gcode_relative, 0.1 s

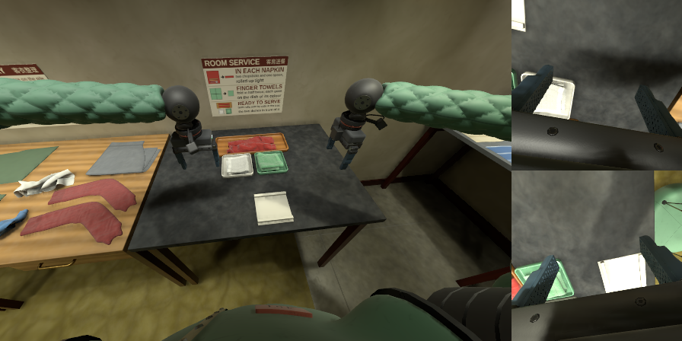R 561 -353 1034, 0 0 -100, -100 0 0, 98. L 578 123 1032, 1 0 -100, 1 100 0, 100. Base. Head -7 46. Camera 141 -12 1435, 69 -8 -72, -12 -99 0

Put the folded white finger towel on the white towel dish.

T1 G91 G1 X-6.8 Y0.8 Z4.5 A0.0 B0.0 C0.0 S100.4
T2 G91 G1 X-10.1 Y6.8 Z5.0 A0.0 B0.0 C0.0 S101.8
